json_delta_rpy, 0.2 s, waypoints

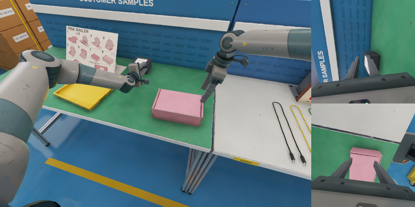R 709 -75 144, 0 17 -98, -100 0 0, 85. L 911 287 120, 98 -4 -19, -20 -15 -97, 30. Base. Head 14 45. Camera 136 20 615, 68 17 -71, 24 -97 0

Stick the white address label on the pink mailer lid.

{"right": {"position": {"x": -0.8, "y": 1.3, "z": 0.3}}, "left": {"position": {"x": 7.9, "y": 72.1, "z": -31.8}, "rotation": {"roll": 8.5, "pitch": -0.4, "yaw": -2.0}}, "base": {"forward": 0.4, "left": 0.0, "turn_left": 0.0}, "head": {"pan": -0.6, "tilt": 0.0}}
